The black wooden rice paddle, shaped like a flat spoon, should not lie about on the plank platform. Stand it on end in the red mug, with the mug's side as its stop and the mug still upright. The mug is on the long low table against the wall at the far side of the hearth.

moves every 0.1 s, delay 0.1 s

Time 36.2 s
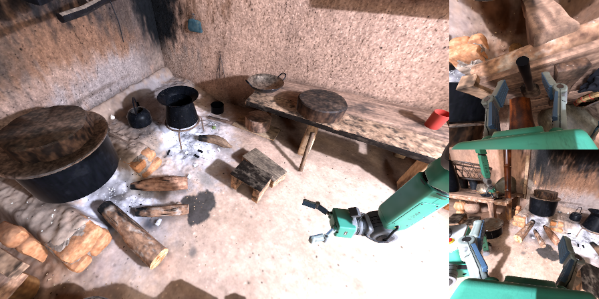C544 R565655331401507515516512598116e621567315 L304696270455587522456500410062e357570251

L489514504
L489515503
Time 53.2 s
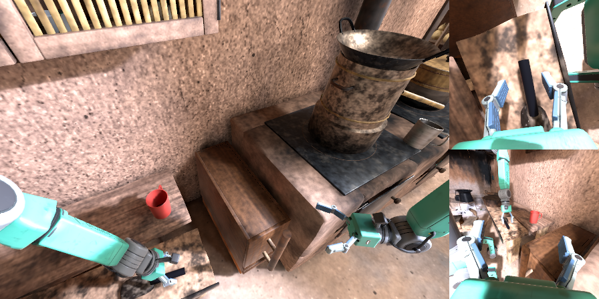C544 R568640318401507515516512598116e633552310 L454700306533594510530500405062e404570289

L503516500
L504516500
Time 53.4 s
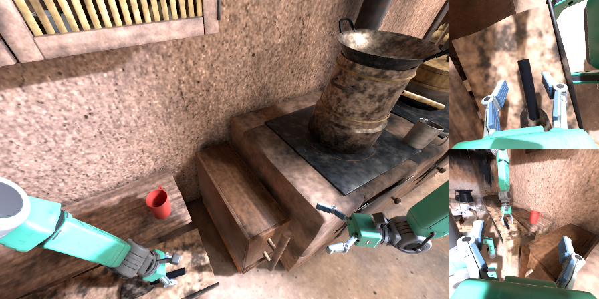C544 R568640318401507515516512598116e633552310 L454703306533594510530500405062e406574289

L503512500501500500500
L502507500
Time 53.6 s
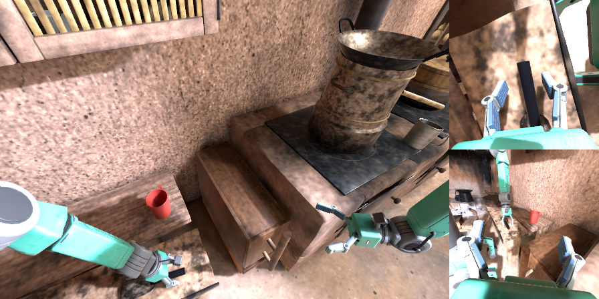C544 R568640318401507515516512598116e632552310 L455706306533594510530500405062e407576288

L501502500
hold
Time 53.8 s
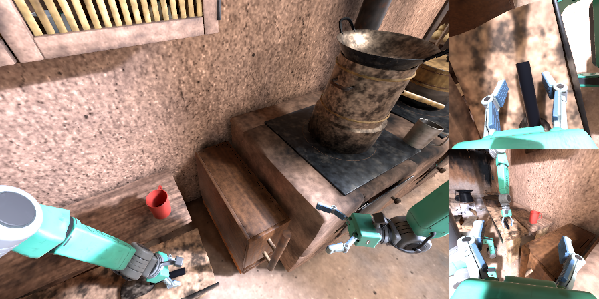C544 R568640318401507515516512598116e633552310 L456707307533594510530500405062e408577288

hold
L500499499500500500460
L500499499500500500460
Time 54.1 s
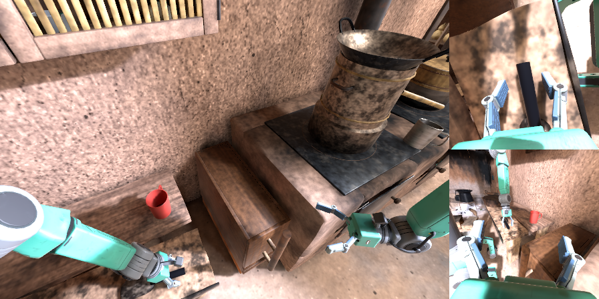C544 R568640318401507515516512598116e632552310 L456707307533594510530500405062e408577288

L500499499500500500460
hold
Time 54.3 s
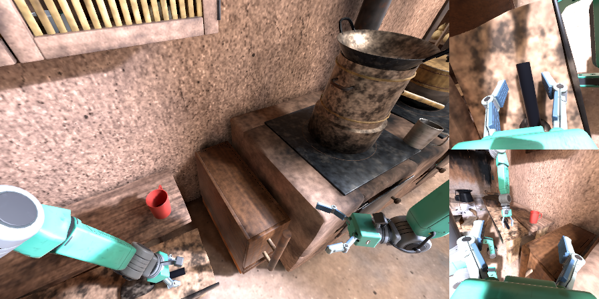C544 R568640318401507515516512598116e632552310 L456707306533594510530500405062e408577288

hold
L499499499500500500460
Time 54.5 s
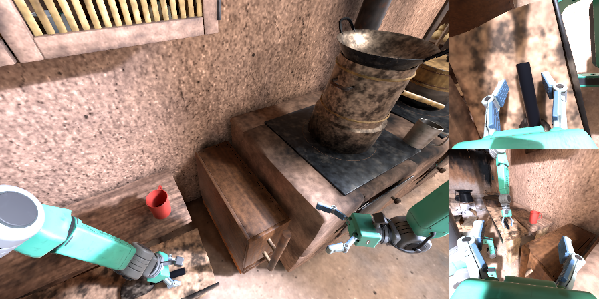C544 R568640318401507515516512598116e632552310 L456706306533594510530500405043e408577288

L499500500500500500470
hold
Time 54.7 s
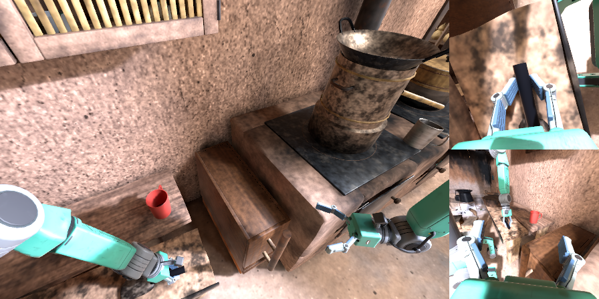C544 R568640318401507515516512598116e632552310 L456706307533594510530500405023e408577288

hold
L499496499
L499491499
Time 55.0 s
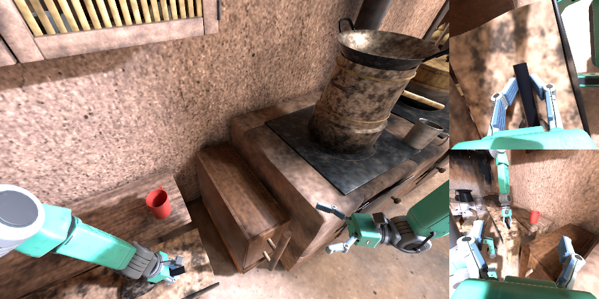C544 R568640318401507515516512598116e632552310 L456706307533594510530500405023e408577288

L500479500
L500468499501500499500
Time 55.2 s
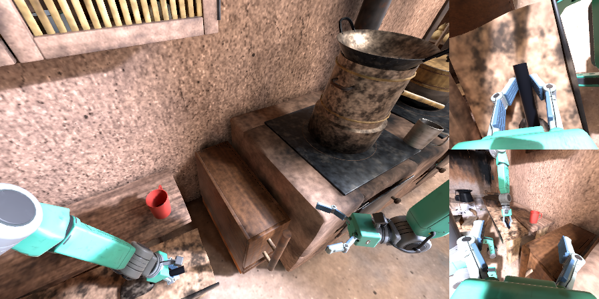C544 R568640318401507515516512598116e633552310 L456703306533594510530500405023e406574289

L499456499503498498500
L499450498504496495500
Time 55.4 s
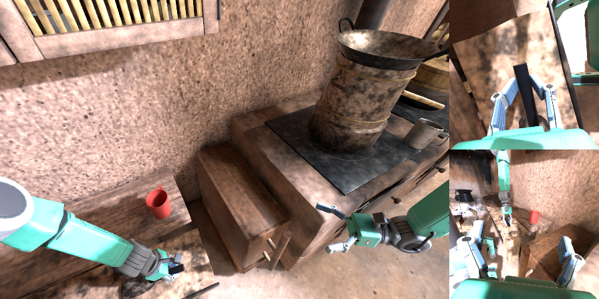C544 R568640318401507515516512598116e632552310 L455695306534593512531501405023e400568289

L501446499507493491500
L501446500510491488500
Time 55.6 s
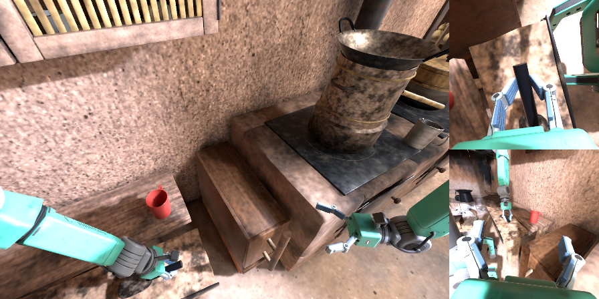C544 R568640318401507515516512598116e632552310 L455687306536592516534503406023e389564285

L500446501513489487500
L499446503513488487500
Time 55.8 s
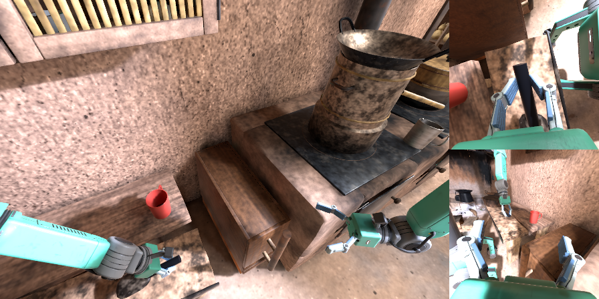C544 R568640318401507515516512598116e632552310 L456676306542587525540507409023e376565276

L498447507513488487500
L496449513513489487500
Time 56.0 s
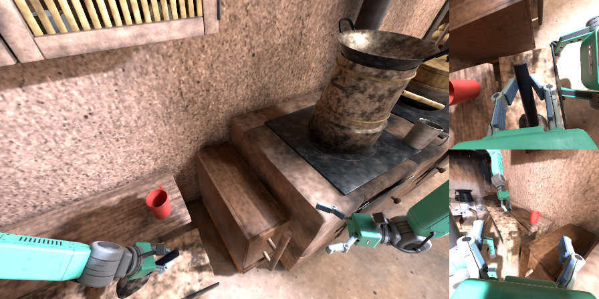C544 R568640318401507515516512598116e633552310 L456665308547580537549511413023e366567266

L492454521513489487500
L489459529513489487500
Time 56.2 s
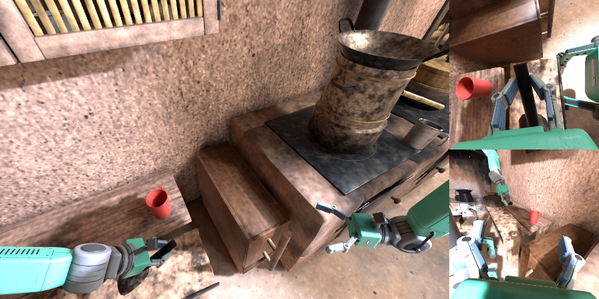C544 R568640319401507515516512598116e633552310 L455655311551572547556514418023e361569258

L487467538513489487500
L486475543513489487500
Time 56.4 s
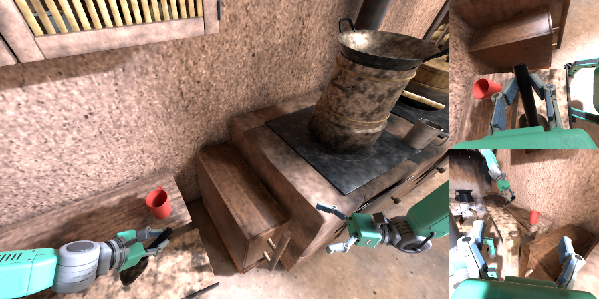C544 R568640319401507515516512598116e633552310 L453647317553563557563515424023e358572252

L484483546513489487500
L483488547512489487500
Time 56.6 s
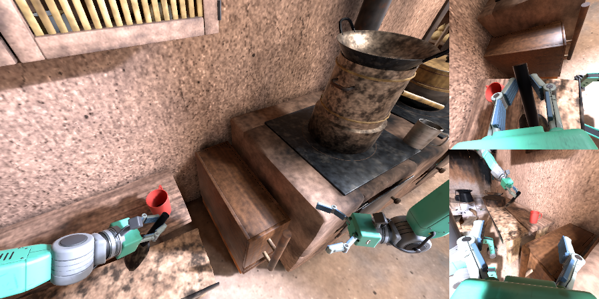C544 R568640319401507515516512598116e633552310 L450642327553553566570516431023e358578247

L482491548512489487500
L483491549513488487500
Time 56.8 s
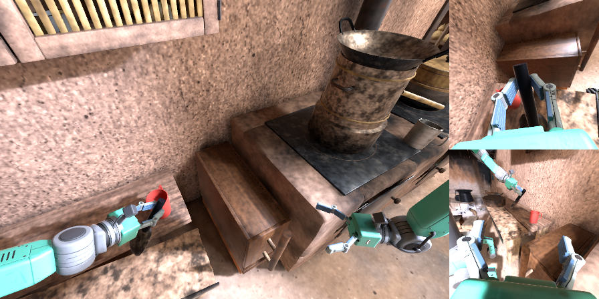C544 R568640319401507515516512598116e633552310 L447640337553542574576515437023e361586243

L483492549513488487500
L483492548513488487500
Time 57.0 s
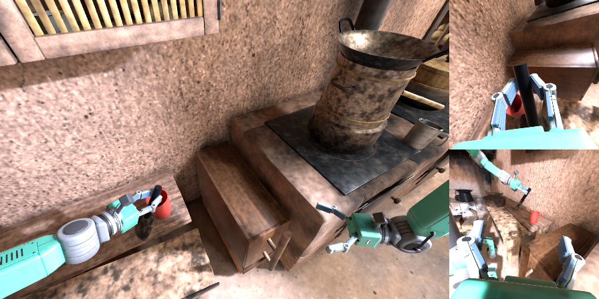C544 R568640319401507515516512598116e633552310 L443638347550531581582513445023e368597240

L482493548513488487500
L482494546512488488500
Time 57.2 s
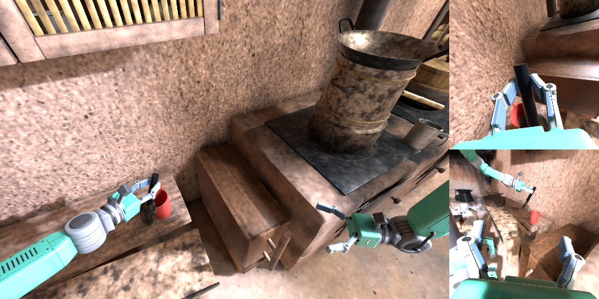C544 R568640319401507515516512598116e633552310 L440637357546519587587510452023e380609237

L485496536509490490500
L490497527507492492500
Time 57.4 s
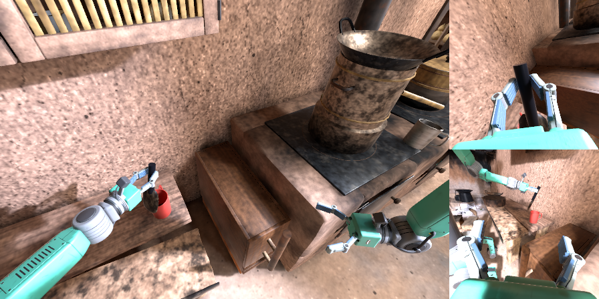C544 R568640318401507515516512598116e633552310 L435635368539507592592505461023e393617237

L493498522506494493500e537510514
L495497518505495494500e521502516
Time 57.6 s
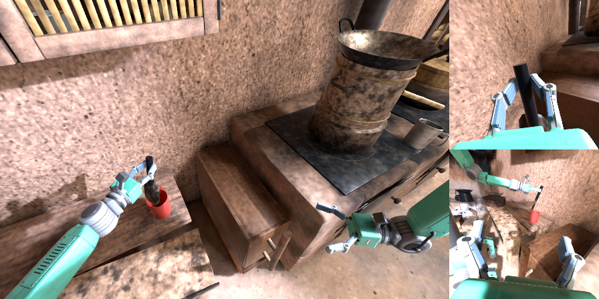C544 R568640319401507515516512598116e633552310 L434635372536502593593503464023e401619240

L495496514504496496500e510497515
L497497508502498498500
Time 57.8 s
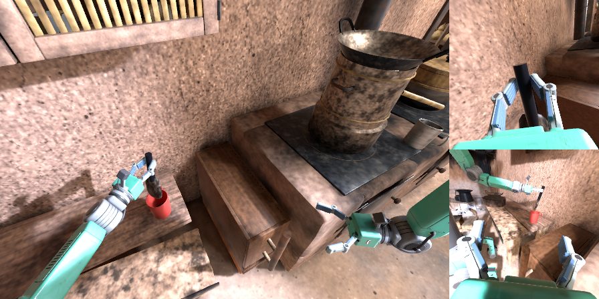C544 R568640318401507515516512598116e633552310 L433635375533498594594501467023e403619242

hold
hold
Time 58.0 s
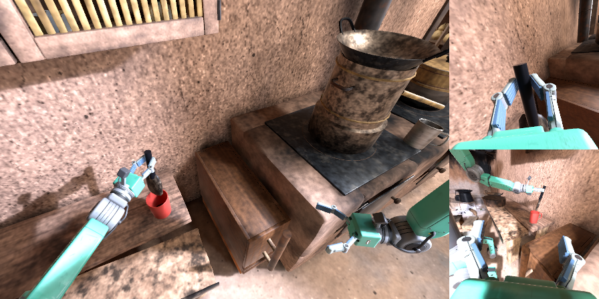C544 R568640318401507515516512598116e633552310 L432635377532496595595500468023e403618243

hold
hold
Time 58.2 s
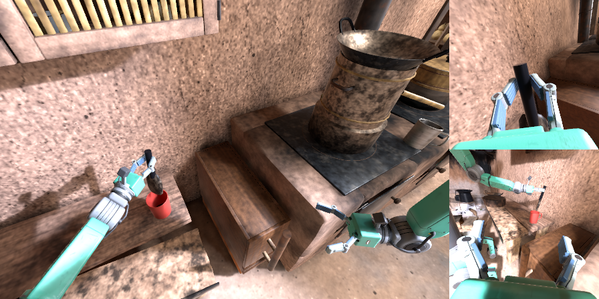C544 R568640318401507515516512598116e633552310 L432635377532496595595500468023e403618243

hold
L499503498499500500500
L500508497497500500500
L500517496495500501500
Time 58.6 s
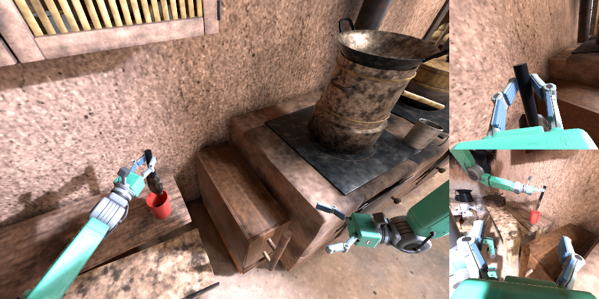C544 R568640318401507515516512598116e633552310 L432637377532498595595500468023e403618243

L501524497493500502500
L502530499492500503500
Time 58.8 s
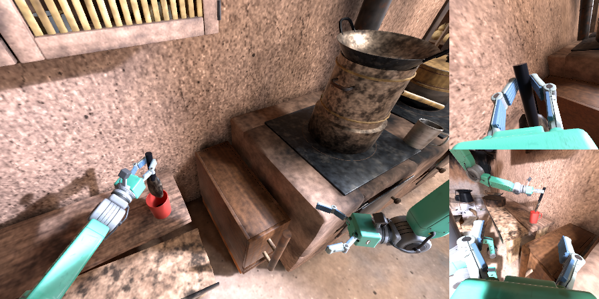C544 R568640318401507515516512598116e633552310 L432642376532503595595499468023e403618244

L502531501492500503500
L502531503492500503500
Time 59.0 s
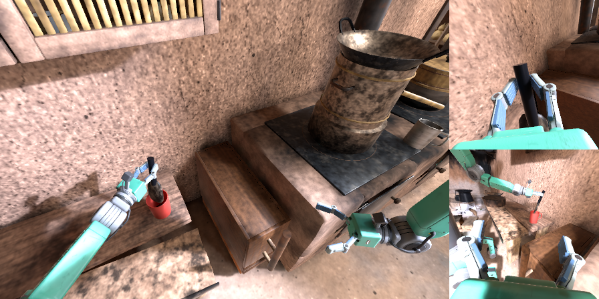C544 R568640318401507515516512598116e633552310 L433647376532507595595500468023e403618245

L502530505492500503500
L502529506492500503500
